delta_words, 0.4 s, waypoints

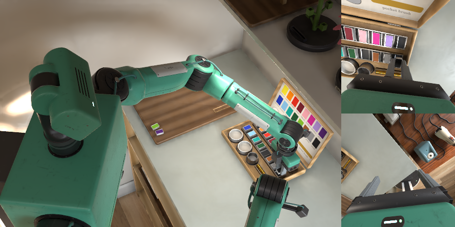R 217 1272 621, 0 100 0, -12 0 -99, 110. L 347 1464 942, 0 100 -1, 43 -1 -90, 18. Camera 1509, -3 77 64, 100 4 0

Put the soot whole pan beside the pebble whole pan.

R right 1 L left 1 down 12 ccw 1 close 18
